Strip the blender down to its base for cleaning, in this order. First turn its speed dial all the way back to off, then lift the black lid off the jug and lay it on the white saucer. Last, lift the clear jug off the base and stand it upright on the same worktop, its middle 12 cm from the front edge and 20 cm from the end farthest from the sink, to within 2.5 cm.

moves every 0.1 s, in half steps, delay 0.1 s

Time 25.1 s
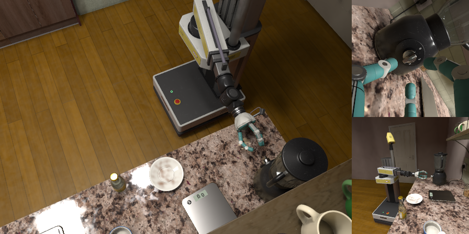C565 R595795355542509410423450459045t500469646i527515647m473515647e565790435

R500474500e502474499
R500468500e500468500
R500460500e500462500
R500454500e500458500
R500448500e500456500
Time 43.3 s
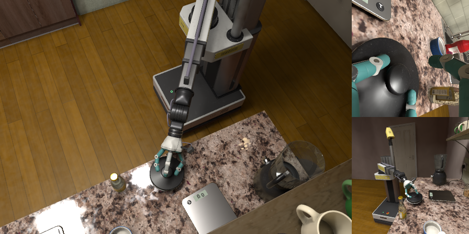C565 R499801327480545413410456498070t500457646i535520646m461524646e518773405

R500470500i501501500e500470500
R500454500t500501500i501501500m501499500e501458502
R500446500m502499500e501454502
R500446500e500454503
R500454500e500456500
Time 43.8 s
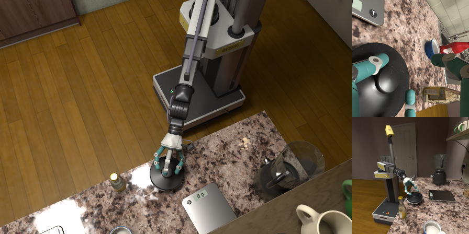C565 R499792327479545413410456498073t500455647i538522646m460522646e518765405

R500470500e499466498
hold
hold
hold
hold
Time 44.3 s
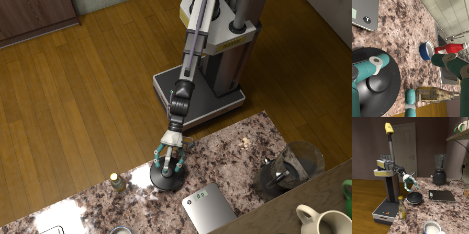C565 R499786327480546413410456498072t500456647i538522646m461522646e518758405

R509502499500498493500t500499500i501501500m500501500
R518506494500498483500t500496500i504502500m497503500
R532508489501496470500t500492500i507504500m494504500
R549508487501492460500t500490500i510505500m491505500
R567502484498490452500t500489500i511506500m490506500
